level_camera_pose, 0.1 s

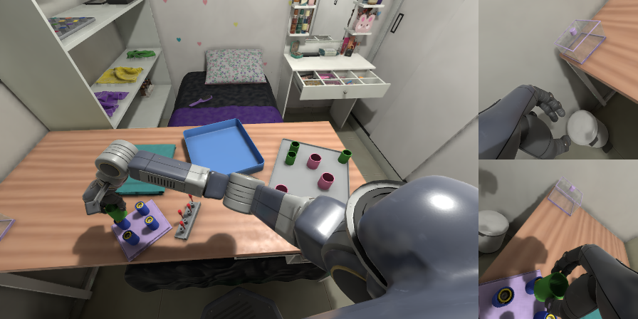R -381 525 264, 2 100 -1, -100 2 2, 34, tips 14 21 124, 24 70 125, 6 69 125, -10 43 56, -22 42 51. L -579 499 -19, 0 100 0, 98 0 -19, 29, tips 14 -25 124, 24 -69 125, 6 -69 125, -10 -40 66, -21 -39 60. Base. Head -26 49. Camera 665, 0 75 66, 100 0 0
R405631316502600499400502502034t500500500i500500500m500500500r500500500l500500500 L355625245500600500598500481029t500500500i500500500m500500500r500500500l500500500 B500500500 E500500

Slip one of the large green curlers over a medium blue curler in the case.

R401634315501600499400501499019t501512498i499493499m500496498l501499500
